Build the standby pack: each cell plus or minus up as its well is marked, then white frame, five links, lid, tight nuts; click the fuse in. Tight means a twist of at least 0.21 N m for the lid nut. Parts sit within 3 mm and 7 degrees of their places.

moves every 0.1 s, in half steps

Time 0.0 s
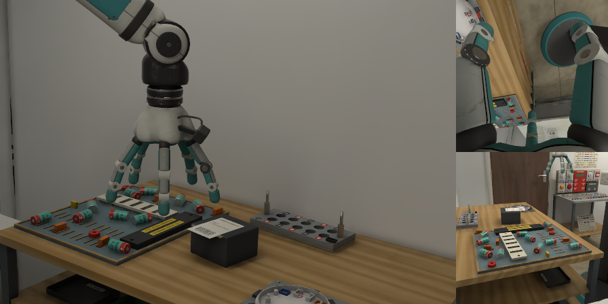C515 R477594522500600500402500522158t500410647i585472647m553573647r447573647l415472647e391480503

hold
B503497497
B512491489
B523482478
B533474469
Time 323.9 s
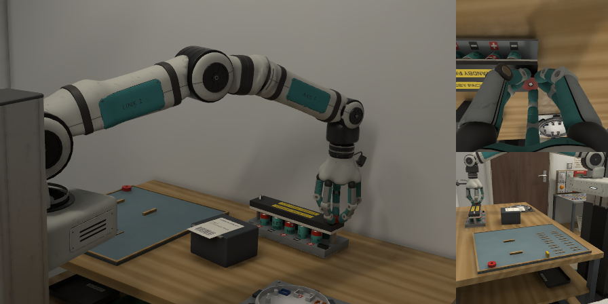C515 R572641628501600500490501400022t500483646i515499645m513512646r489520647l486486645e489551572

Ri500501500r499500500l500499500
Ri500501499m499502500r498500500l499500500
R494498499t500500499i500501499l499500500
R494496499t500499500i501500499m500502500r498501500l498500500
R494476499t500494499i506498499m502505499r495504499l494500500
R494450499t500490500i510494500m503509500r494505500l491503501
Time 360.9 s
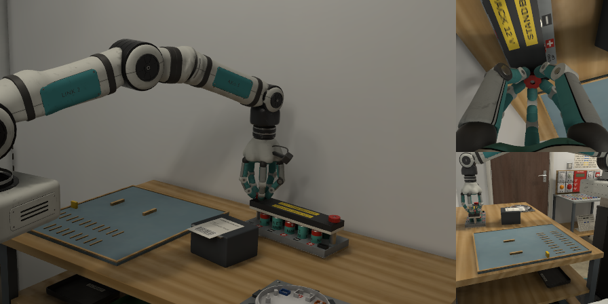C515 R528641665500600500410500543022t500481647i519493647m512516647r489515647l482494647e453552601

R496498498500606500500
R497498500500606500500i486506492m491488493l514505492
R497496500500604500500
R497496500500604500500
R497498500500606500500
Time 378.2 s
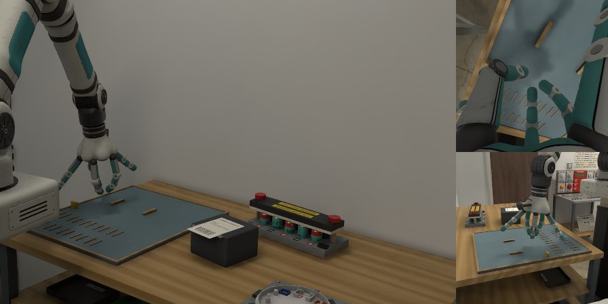C515 R420646680510599511555504417020t500480644i612464630m510514644r490514644l389464630e400510604

R431510509502488499500i501500499l499500499
R431510509502490499500
R431510509503490498500
R447506507503492498500i502499498
R474502500
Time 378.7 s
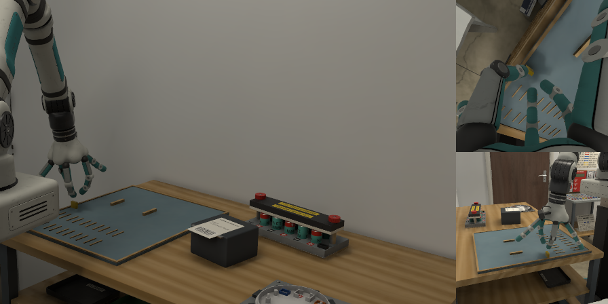C515 R402649683511598514563504423029t500477647i611464631m513518647r487518647l387463629e391511606

Ri502499498m500501500
hold
hold
hold
hold
R503498498
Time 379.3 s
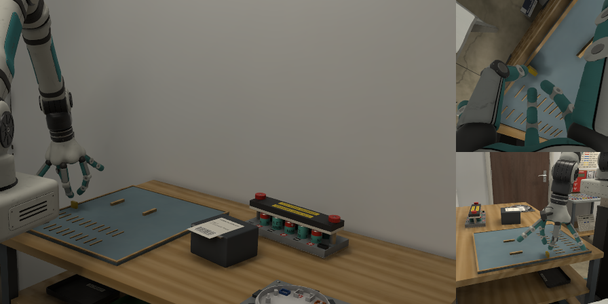C515 R401649683511598514563504423030t500477647i613463629m513519647r487518647l387463629e391511606

hold
R503500498
hold
hold
R500514497500496500500
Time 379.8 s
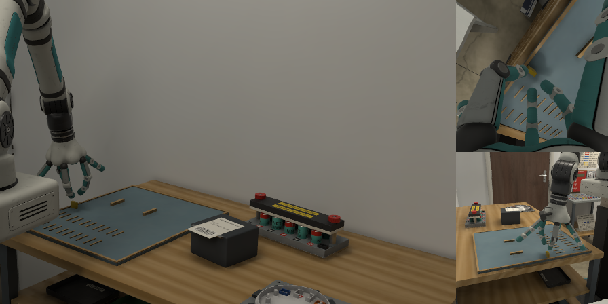C515 R401650683511598514564504423030t500477647i613463629m513519647r487518647l387463629e391511606

R501528494
R501530494498498501500
R500524497
R500516497
R500508497
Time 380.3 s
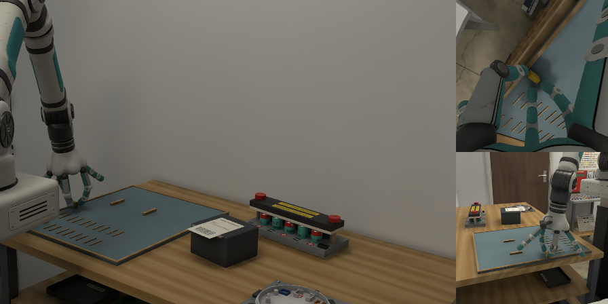C515 R401657683510599513565503424030t500477647i613463629m513519647r487518647l387463629e392515610

hold
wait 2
R500500497t500504500m498496500r502497500
Rt500506500m497495500r503496500
Rr503496500
R502496499t500506500m496495500r503495500
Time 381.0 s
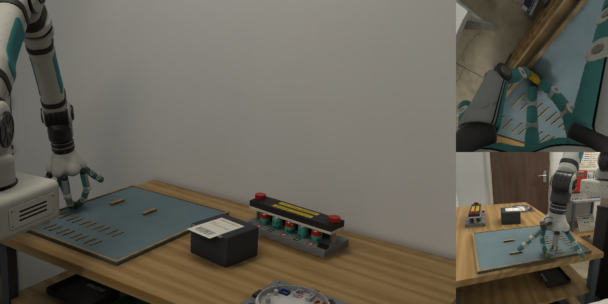C515 R401658683510599513565503424021t500482647i613463629m511515647r489515647l387463629e392516611

Rt500502499m498498499r501498499
R502498496t500505497i498501502m497496497r502497498l504501503
R502498496i495502505l506502505
R500492497t500506498i494502506m497494498r502497499l506502505
R500484497t500504498i494502505m497494497l506502505
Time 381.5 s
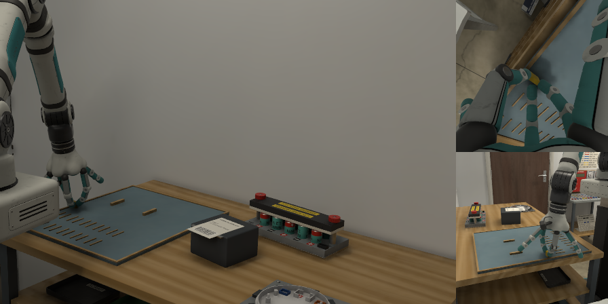C515 R401657683510599513565503424016t500484646i609465633m510515647r492511645l392465633e392515610

R500478497m497493497l506502505
R502470499i498501502l506502504
R502464499l506502504
R500474497
hold
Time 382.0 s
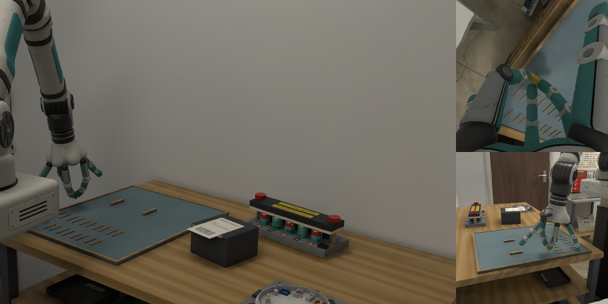C515 R401650683510599513565504424014t500484646i604466637m509515647r493510645l401468639e391512607

hold
hold
R506462495t500505498m497493496r501499499l502501501
R518430491t500506498i498500501m497492496l504501502
R553432476498500501500i497501502l506502503
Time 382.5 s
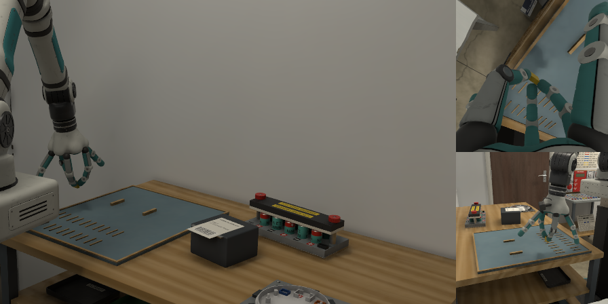C515 R404641681510599513565504424013t500484647i603467638m509514647r493509644l404469641e392508602

R587456459495502504500i497501502l506502503
R610476452494502505500t500506497i495502503m497492496l505502503
R614488451495502504500i494502504
R613494449495502504500
R613492449492502503500i495501503l502500501
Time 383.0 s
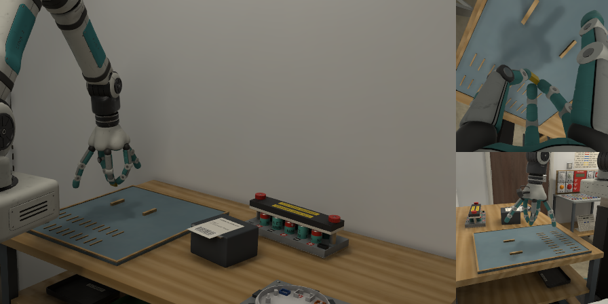C515 R434636668506599508563503423013t500484647i597469642m509514647r494509644l409471644e404503594

R613492449492502503500
R613492449495502504500
R614492451495502504500
R614492451494502502500
R611496450494504502500
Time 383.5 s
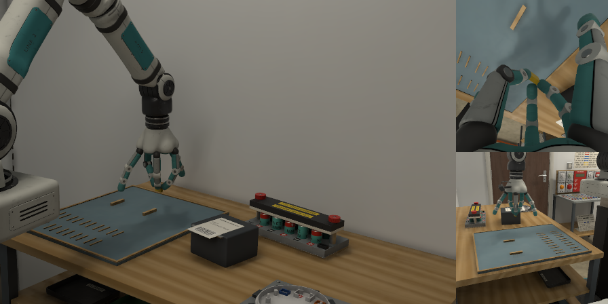C515 R465635655502600503562501421013t500484647i594469643m509514647r494509644l411471645e418505590

R611496450
R613496449497502500500
R612496448
R610500449502502499500
R611502450505502496500
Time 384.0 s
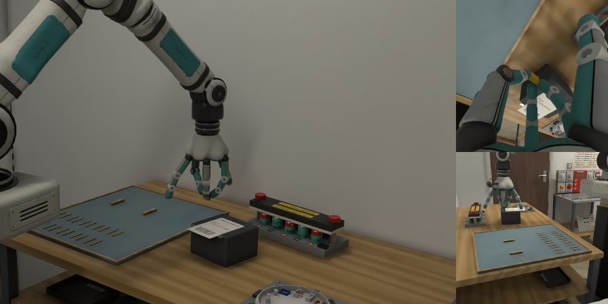C515 R496634642501600503560501420013t500484647i594469643m509514647r494509644l411471645e432511586

R613504449505502493500
R612504448505502493500
R610502449505502493500
R610502452505504493500
R610504452505504493500
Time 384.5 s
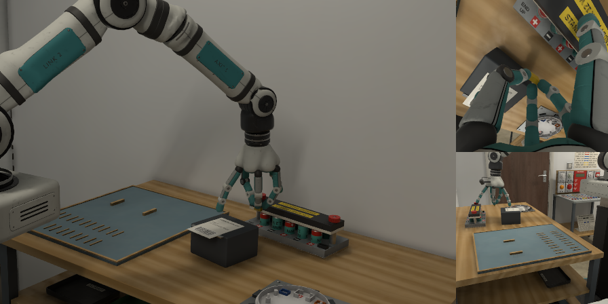C515 R527636629506600507558502419013t500484647i594469643m509514647r494509644l411471645e446519581

R610504449505502493500
R610502449506502495500
R608504450508502494500
R605514453505502493500
R595526456505502493500
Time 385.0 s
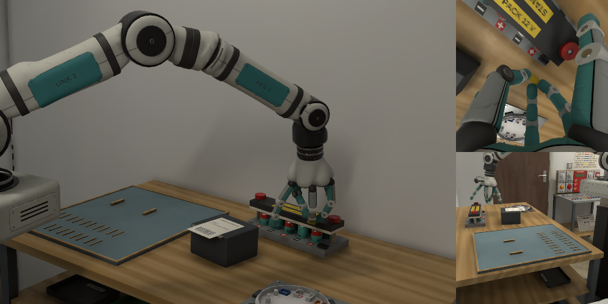C515 R558639615510599512557504418013t500484647i594469643m509514647r494509644l411471645e462535575

R560542473
R521546488i499501500m498491496
R500530500
Ri498501501
Ri497501501
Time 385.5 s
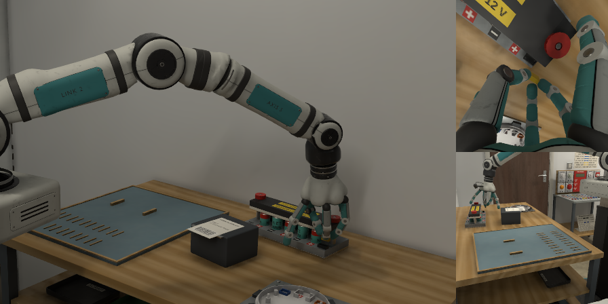C515 R563647613512598514557505418013t500484647i592470644m511514647r494509644l411471645e467546573

hold
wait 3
R496496501
hold
Ri499500500m496492496
hold
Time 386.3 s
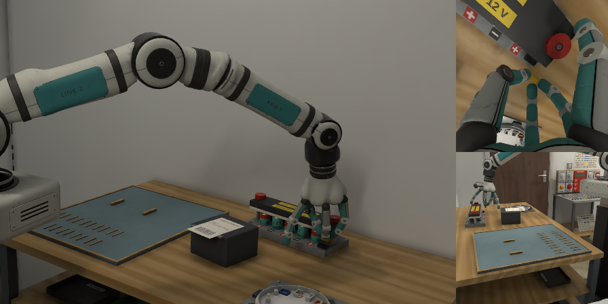C515 R563647613512598513557504418013t500484647i589471645m511514647r494509644l411471645e467546573

hold
R495506509500506500500
R494514518500510500500
R496516521
R498514517500502500500
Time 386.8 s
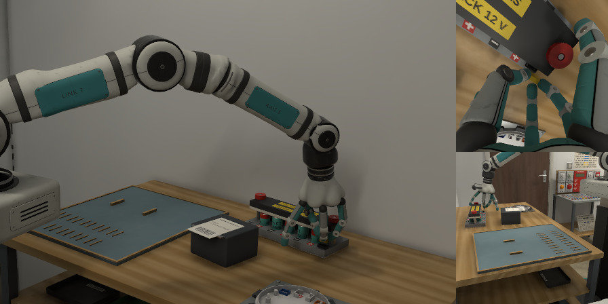C515 R563650616512598513553505415013t500484647i589471644m511514647r494509644l411471645e467548575

R499508511
R498504507
R498502504
R498500501
R497500500m495492496
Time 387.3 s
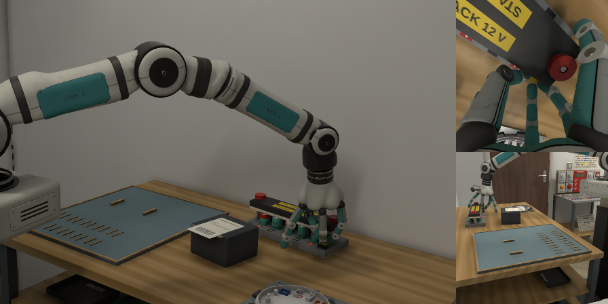C515 R563652618512598513553505415013t500484647i589471645m511514647r494509644l411471645e467550576

R497500500
R497500500
R497502500
hold
R497502500
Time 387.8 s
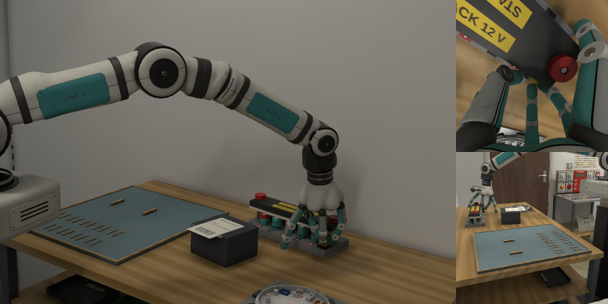C515 R563652619512598513553505415013t500484647i589471645m510514647r494509644l411471645e467551576

hold
hold
Rt500507496i502499500m494490494r501498499l499500499
R496502498t500514492i504499499m491485490r505493495l497499498
Rt500519488i503499499m488481486r508489492l497500499
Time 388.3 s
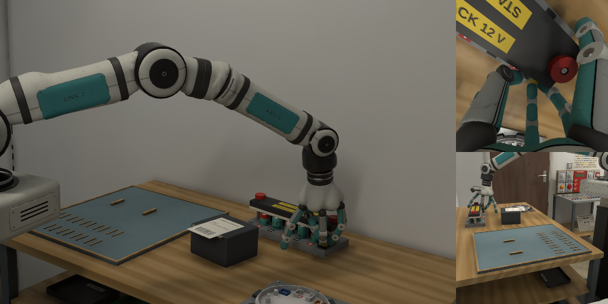C515 R563652619512598513553505415011t500485646i591470644m509514647r495507643l410470644e467551577

Ri499500500l499500500
R496502501i498501501m488480486r505495495l501501501
Ri498501501r505496496l503501501
R494504499m489479486r505497496
R494508499
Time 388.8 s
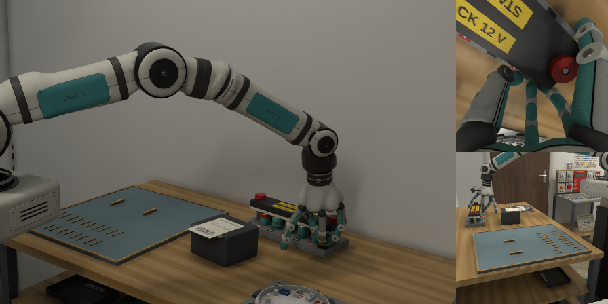C515 R563653619513598513553504415008t500486645i590471645m509515647r496504641l411471645e467551577

R496510501
R497512500
R496516498
R494518499i499500500m489478485r506498497
R494518499
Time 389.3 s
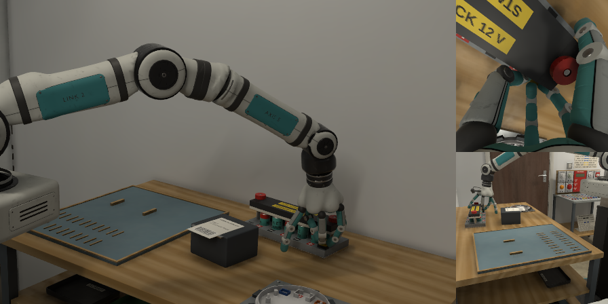C515 R563654619513598513553504415008t500487645i590471645m509515647r496504641l411471645e468551577

R494522499
R494524499
Rt500516490m488477484r507498497
R496516498t500518489m488482488r505494496
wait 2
R496512498
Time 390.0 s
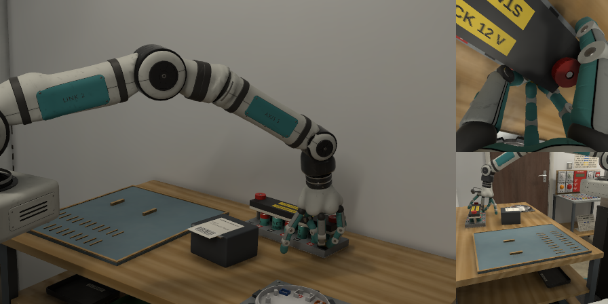C515 R563655619513598513553504415008t500487645i591471644m509515647r496503641l411471645e468552577

R496506498
R496500498
R496496498
Rm488481487r506496494
hold
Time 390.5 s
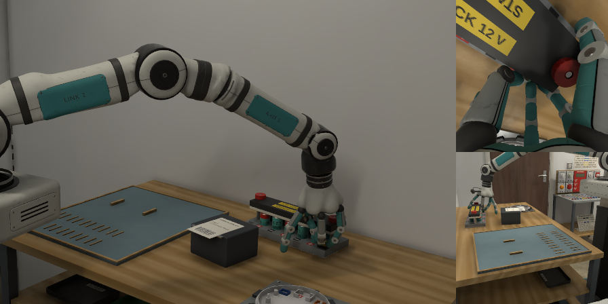C515 R563654619512598513553504415008t500487645i590471644m510515647r496503641l411471645e468551577

hold
Rt500509494m494490494r503498498
Rt500499500i499500500m500499500r500500501
Ri499500500m500501500r500501501
Ri501500500r499501501
R497498500t500500499i501500500m500501499r499502500
Rt500499500i501500500r498503501l498499499
Rt500496500m503503500r497505501
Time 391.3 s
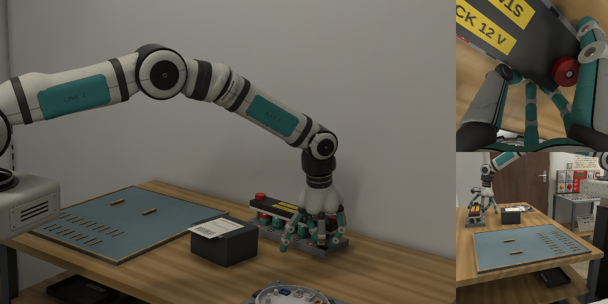C515 R563654619512598513553505415013t500484645i592470644m511518647r494505641l410471644e468551577

Rt500495500m503503500
Rt500497500m502502500
Rt500499500
R499494498t500501500m499499500
R499492498
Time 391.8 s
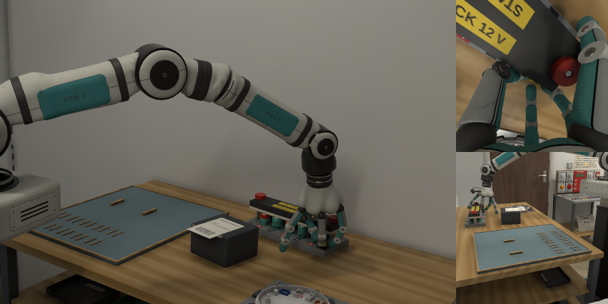C515 R563654619512598513553505415020t500481645i592470644m513520647r492508642l409470644e468551577

R498486497i501499499r499501500l499500499
R498480497t500499501i511496494r497505503l490497494
R495472494t500498501i516495490m500499500r496507504l487496492
R491468489t500498501i515495490l484495490
R484464482i511497491m500499499r498505502
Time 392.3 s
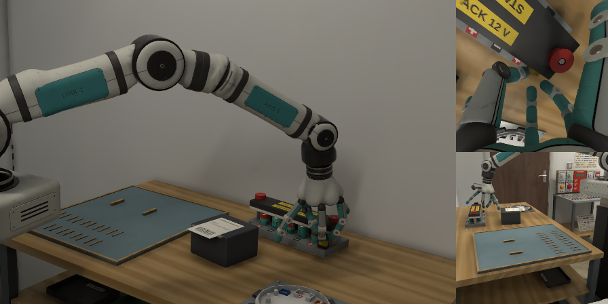C515 R562648617512598513553505415025t500480646i607465634m512518647r489515646l395466635e466547576

R479460476t500499500i507498494l493498495
R479462476l494498495
R482470481
R489482489i501499499r499501500
R493492495
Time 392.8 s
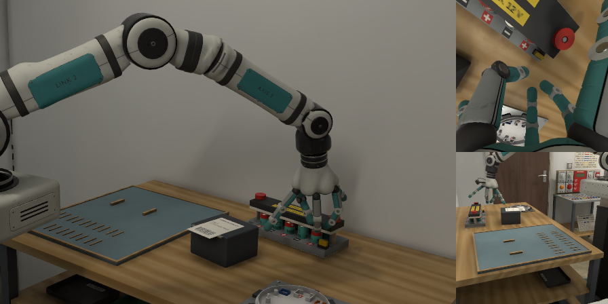C515 R558641612512598513553505415026t500479646i612464630m512518646r488517646l388464630e463536573

hold
hold
hold
R499472498t500496500m503503500r498503500
R498442497t500492500m505506500r496506500
R490420490t500489500m507508500r494508500
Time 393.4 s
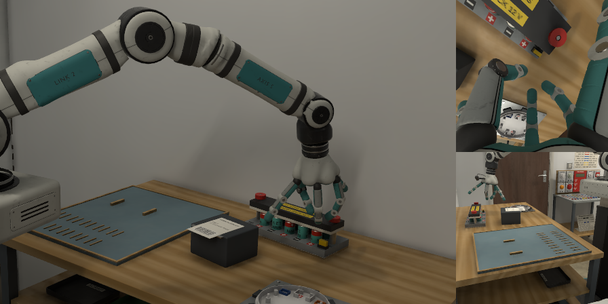C515 R558633612512598513553505415036t500474646i612463629m515521646r485521646l388464630e461533572

R485412484t500489500m507509500r493510500
R483410478t500490500m506508500r494509500
R481420476
R485436481
R489454486
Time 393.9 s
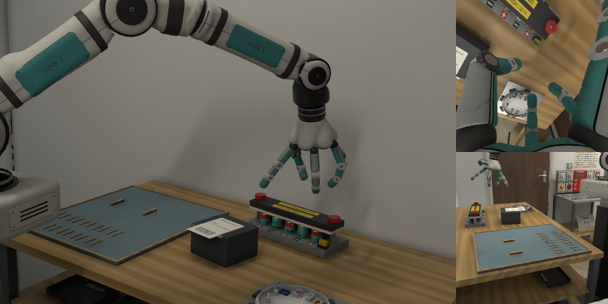C515 R554613607513598513553505415059t500462646i612463629m522530646r478531646l388464629e454521568

R493474491
hold
R497498500
hold
hold
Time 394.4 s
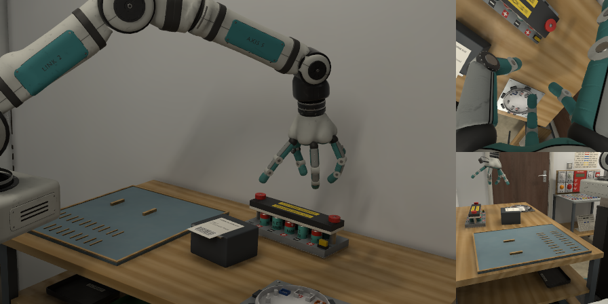C515 R554611606512598513553505415060t500462646i612463629m522530646r478531646l388464629e453519567

hold
hold
hold
hold
hold
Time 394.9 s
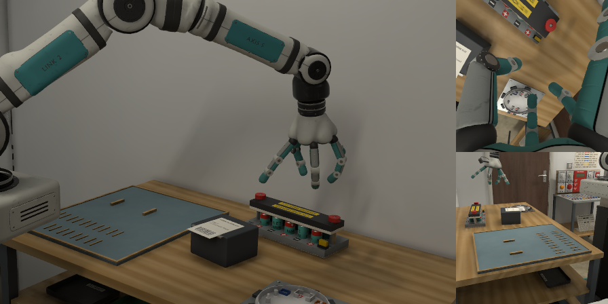C515 R554611606512598513553505415060t500462646i612463629m522530646r478531646l388464629e453520567

done
